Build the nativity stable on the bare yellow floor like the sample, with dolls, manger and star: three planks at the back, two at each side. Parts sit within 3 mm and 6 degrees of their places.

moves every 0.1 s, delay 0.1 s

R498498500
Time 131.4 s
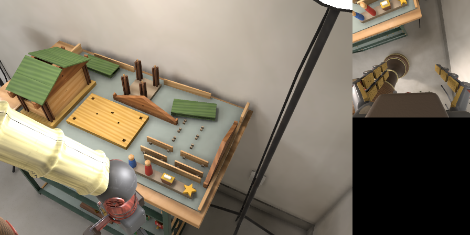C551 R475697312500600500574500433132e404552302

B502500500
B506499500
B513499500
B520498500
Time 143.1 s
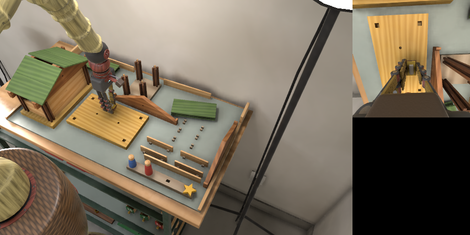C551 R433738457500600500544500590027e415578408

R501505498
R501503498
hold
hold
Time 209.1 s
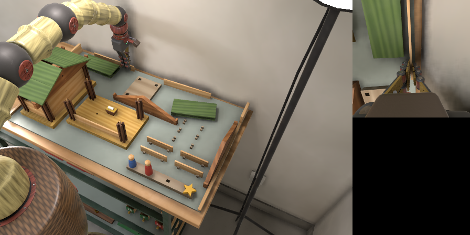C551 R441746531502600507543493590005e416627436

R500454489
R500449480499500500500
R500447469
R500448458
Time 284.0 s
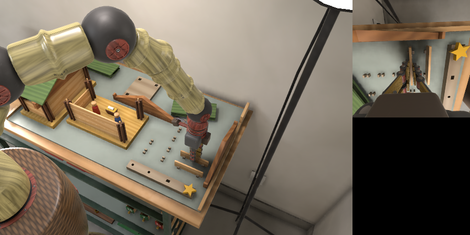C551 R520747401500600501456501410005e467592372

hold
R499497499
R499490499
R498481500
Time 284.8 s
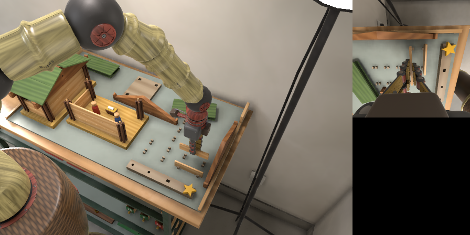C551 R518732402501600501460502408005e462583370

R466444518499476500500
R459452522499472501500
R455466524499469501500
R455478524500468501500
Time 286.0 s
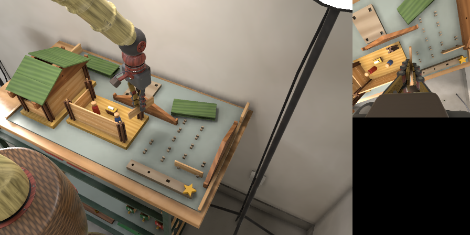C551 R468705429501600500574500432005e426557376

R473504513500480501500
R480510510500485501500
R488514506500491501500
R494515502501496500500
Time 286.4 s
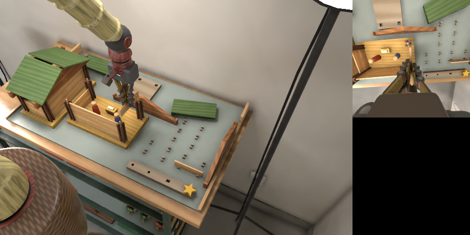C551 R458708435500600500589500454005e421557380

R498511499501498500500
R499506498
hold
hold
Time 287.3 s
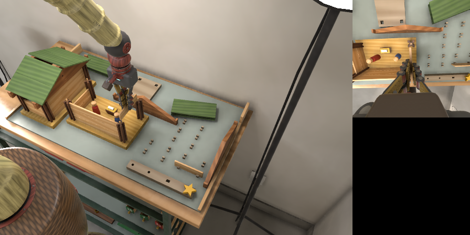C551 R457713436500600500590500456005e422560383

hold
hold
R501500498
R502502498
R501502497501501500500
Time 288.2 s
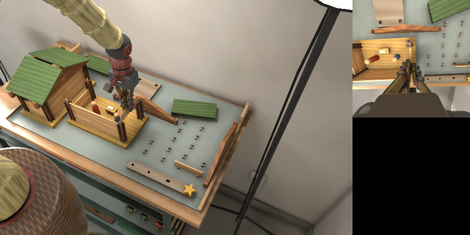C551 R457714435500600501589501455005e423561383

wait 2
R500499499499499500500
R500500499
R499501499
R499502499
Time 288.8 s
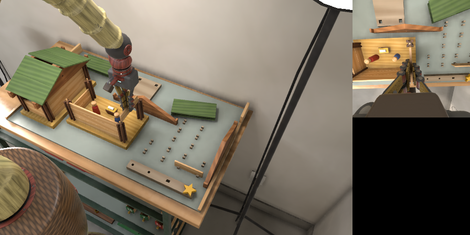C551 R457714435500600500590500456005e423561383

R500503499
R500503499
hold
hold
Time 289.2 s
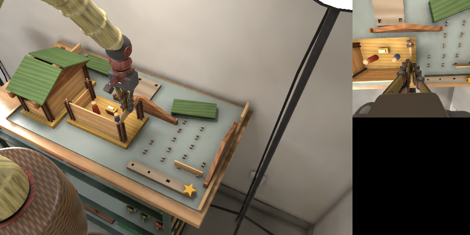C551 R457716435500600500590500456005e423562384

hold
R500498498
hold
R501498498
hold
R500497498
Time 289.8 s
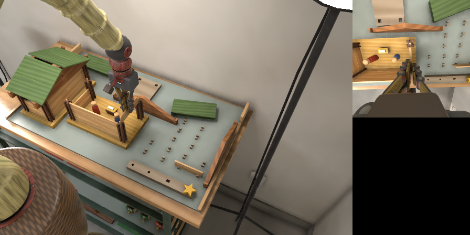C551 R457716435500600500590500456005e423562384

hold
hold
hold
R500507499
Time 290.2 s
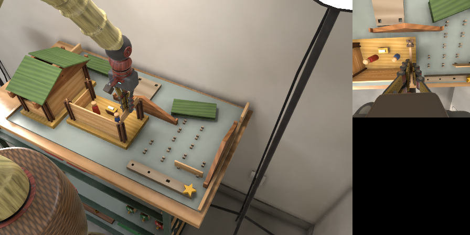C551 R457716435500600500590500456005e423562384

R500517499
R500527498
R500532498
R500535498
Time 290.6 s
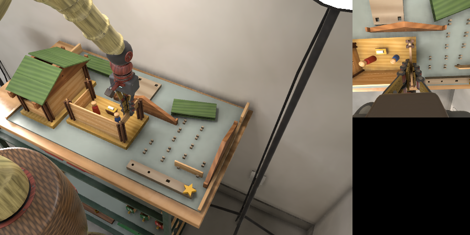C551 R457723435500600500590500456005e426566387

R500534499
R499530498
R500523498
R500514498
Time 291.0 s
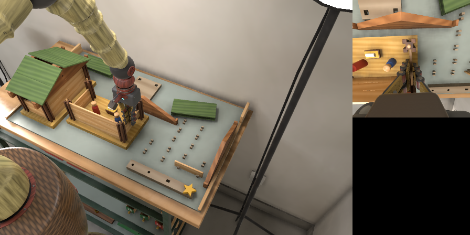C551 R457737435500600499590500456005e430576394

R500507498
hold
R500500499
hold
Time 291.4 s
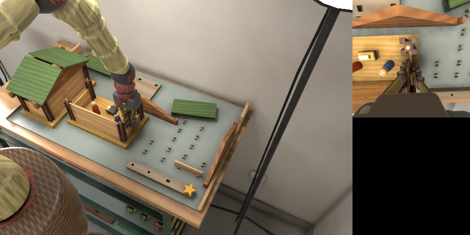C551 R457742435500600500590500456005e431579396

hold
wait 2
R500498498500500500516
hold
R500498499
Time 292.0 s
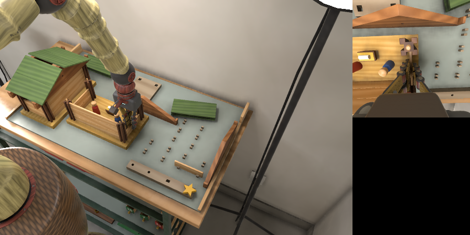C551 R457742435500600500590500456005e431580396

hold
hold
hold
hold
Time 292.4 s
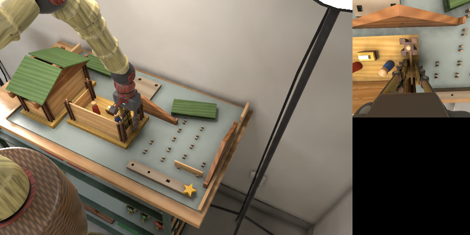C551 R457742435500600500590500456022e431580396

hold
R500494498
R500488498
R501480498
R502474497500501500500
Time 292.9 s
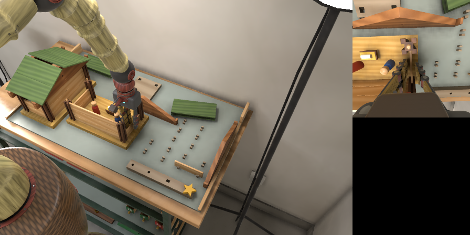C551 R457739435500600500590500456022e431578395

R507473493500505500500
R513478488500511500500
R522486481500517501500
R529492476500523500500
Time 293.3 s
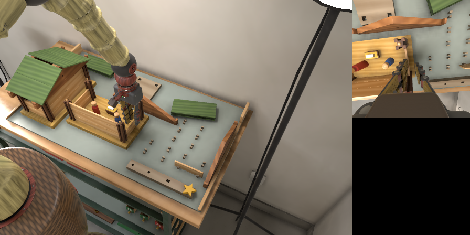C551 R461730432500600500585500447022e430571389

R534495472500527500500
R536496470500528500500
R537496469500529500500
R537496469500529499500
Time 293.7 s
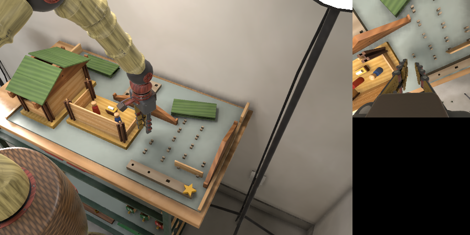C551 R475728421499600501559501419022e437570382

R537496469500529499500
R537496469500529499500
R537496470499529499500
R537496470499529499500
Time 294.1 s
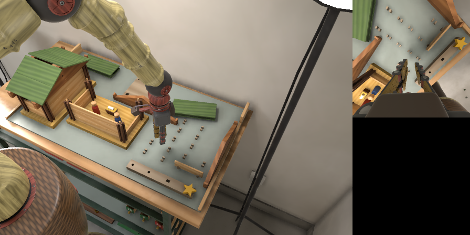C551 R489727410500600501526501403022e445570374

R536498471500529499500
R534502471500528499500
R531510474499525499500
R527518478499521500500
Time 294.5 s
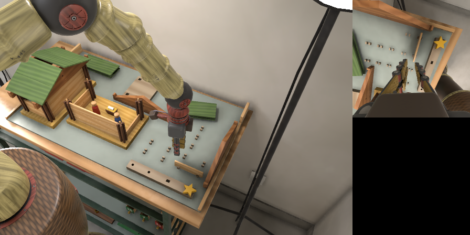C551 R506728396501600501480501402022e452572367

R520523483500516500500
R515521488500512499500
R508515492500508498500
R503509496
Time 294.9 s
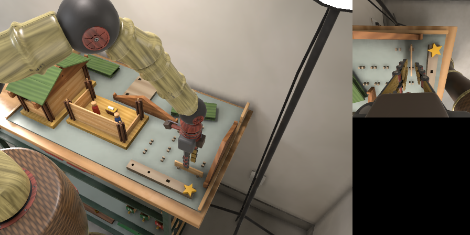C551 R515737390500600501459501409022e461580364

R499503498500501499500
hold
hold
hold
hold
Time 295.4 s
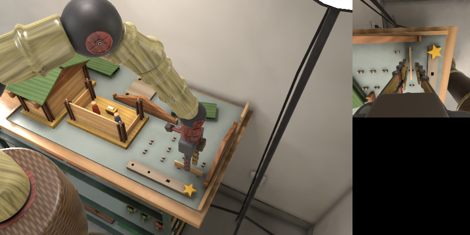C551 R515739389501600501457501410022e463582364

hold
R498498502
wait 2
R498499500
hold
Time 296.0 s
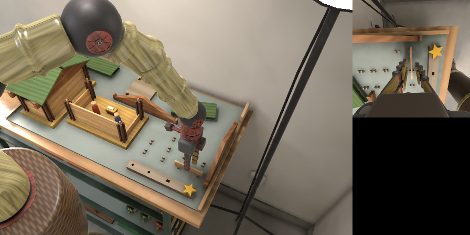C551 R515739390501600501457501410022e463582364

hold
R499504500
R498513500499501501500
R498519499
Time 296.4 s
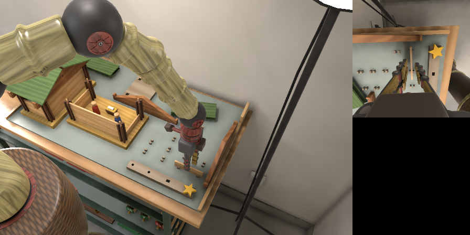C551 R515741390501600501457501410022e463583365

R499518500
R499511499
hold
hold
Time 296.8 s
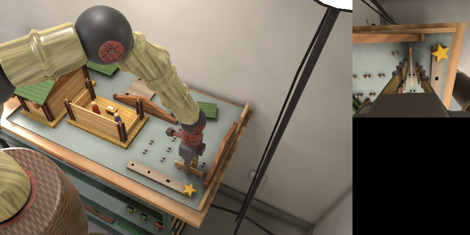C551 R515747390500600500456500410022e466588366

hold
R498498500500500500478
R499499501
hold
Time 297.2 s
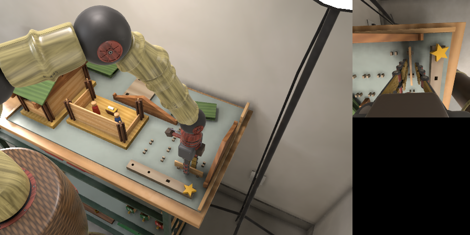C551 R515747389500600500456500410022e466588366

hold
hold
hold
hold
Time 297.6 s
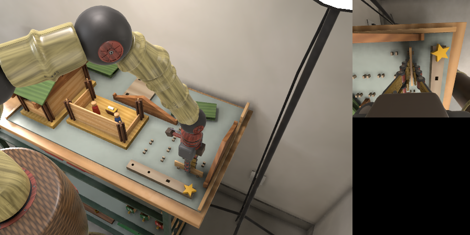C551 R515747390500600500456500410007e466589366

hold
hold
R499493500
R499486500
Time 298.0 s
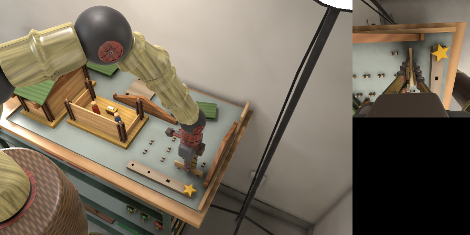C551 R515747390500600500456500410005e466589366

R497473501500499499500
R494461503500497500500
R488456508500492500500
R480459515500486500500
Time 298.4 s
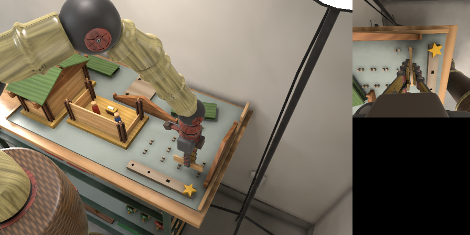C551 R514736391501600500459501409005e462581365

R471467522500478500500
R465474529500473501500
R461479531500470501500
R459479532500469501500
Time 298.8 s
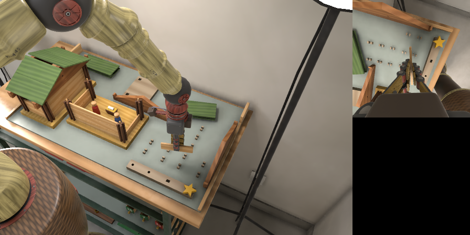C551 R501723400501600500490500401005e450570367

R459479532500468501500
R459479532500468501500
R459480532501468501500
R460479532501468501500
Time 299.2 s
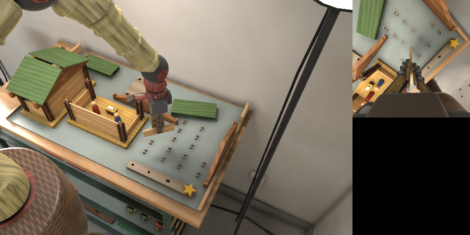C551 R485715414501600500534500406005e438563372

R460479531500469501500
R461479531500469501500
R463482529501471501500
R467485525501474501500
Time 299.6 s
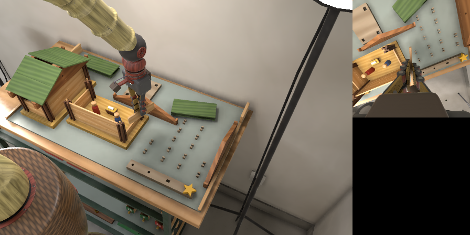C551 R468707427501600500571499430005e427558375

R474493520501479501500
R480503516500484501500
R487513510500489501500
R493517505501494501500
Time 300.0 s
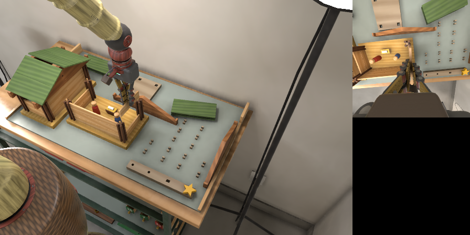C551 R458707435500600500588500452005e421557379

R497515501501497501500
R499510499
R500504498
hold
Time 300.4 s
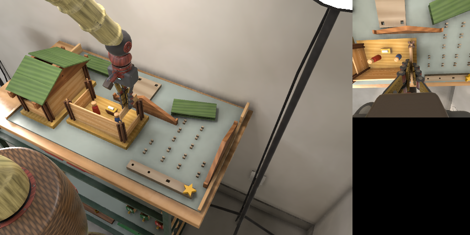C551 R457713436499600500590501456005e422560382

hold
hold
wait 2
R501498498
R502498497
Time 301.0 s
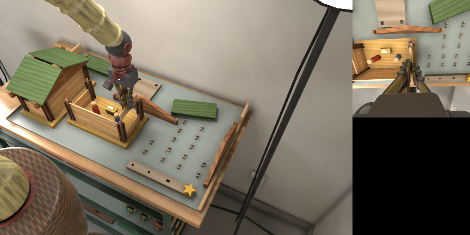C551 R457713436499600501590501456005e422560383

hold
hold
hold
R500500498500500499500
R501502497
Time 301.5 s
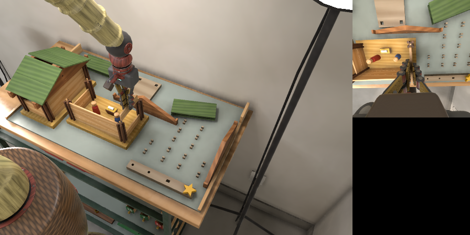C551 R457713436499600501590501456005e423560382

R500502497500500499500
R500501498
hold
hold
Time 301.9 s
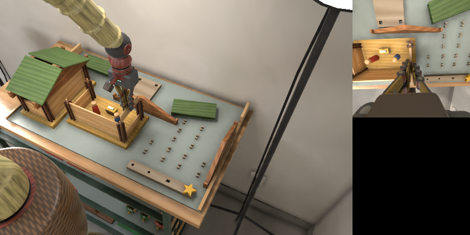C551 R458714436501600500590500456005e423561383

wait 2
R500499499
R500500499
R500501499
R500502499
R500504499
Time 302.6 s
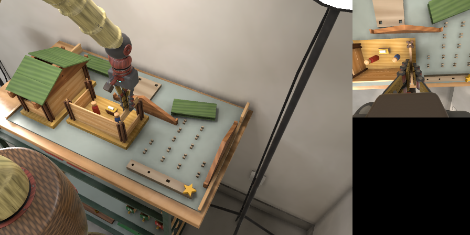C551 R457715436501600500590500456005e423561383

R500503498
hold
hold
hold
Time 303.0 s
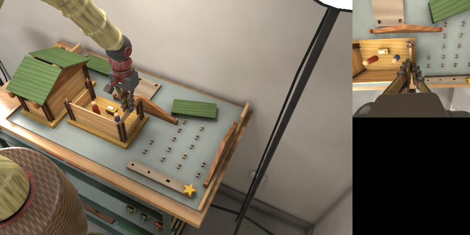C551 R458716436501600500590500456005e423562384

hold
R500506499
R500515499
R500526499
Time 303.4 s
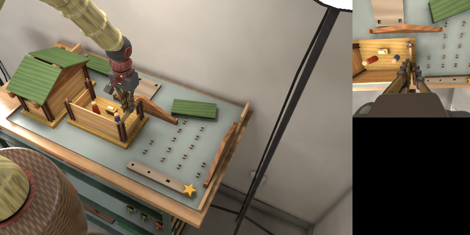C551 R457718436501600500590500456005e424563385

R500530498
R500528498
R500521498501501500500
R499513498
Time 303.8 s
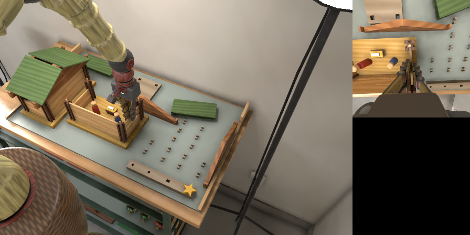C551 R458729436500600500590500456005e427570390

R500507498
hold
hold
R500499499
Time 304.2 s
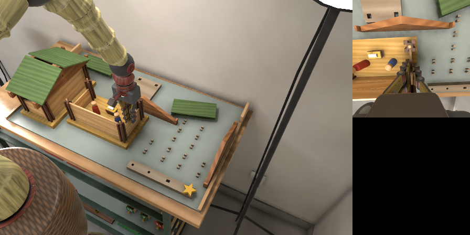C551 R458733436500600500589500455005e429573392

hold
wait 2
R500498499500500500500
hold
hold
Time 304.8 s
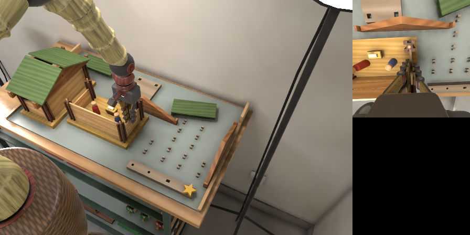C551 R458733436500600500589500455005e429573392

hold
R500498498500500500516
hold
hold
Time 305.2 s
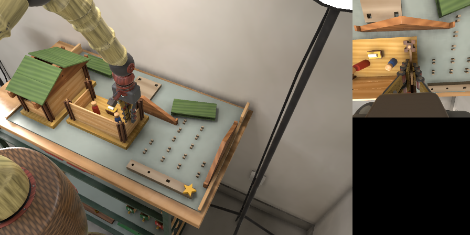C551 R458733436500600500589500455005e429573392

hold
hold
hold
hold
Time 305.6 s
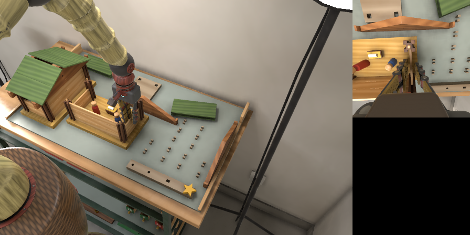C551 R458733436500600500589500455022e429573392

hold
R500492498501500500510
R500483499501499500500
R501468500500497500500
R501457502500493500500
